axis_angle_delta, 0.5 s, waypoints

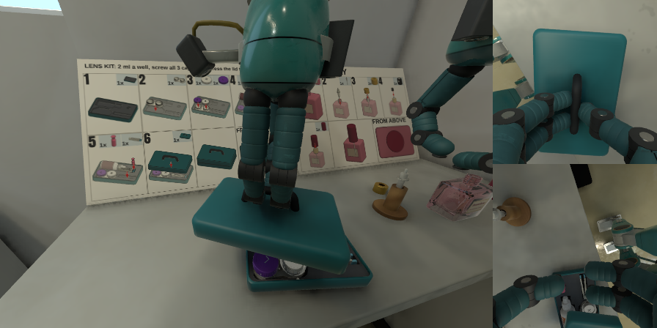R 287 -261 148, -4 1 -100, -95 29 4, 17, tips 0 -17 130, 12 16 131, -12 16 131. L 328 -83 121, 0 1 -100, 87 -50 -1, 3, tips 0 11 145, 12 -9 147, -12 -10 146. Base. Head -14 26. Camera 194 -23 218, 87 -22 -44, -25 -97 0

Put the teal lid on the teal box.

right position: 0.0 0.0 0.0; rotation: 0.85 -0.52 -0.06 0.1; gripper: 1.7; thumb: 0.0 0.0 0.0; index: 0.0 0.0 0.0; middle: 0.0 -0.1 0.0
left position: -0.2 -4.6 -2.8; rotation: -0.01 -0.01 1.00 18.6; gripper: 0.0; thumb: 0.0 -1.7 -0.9; index: 0.0 1.4 -0.6; middle: 0.0 1.2 -0.5
head: 0.0 -0.1
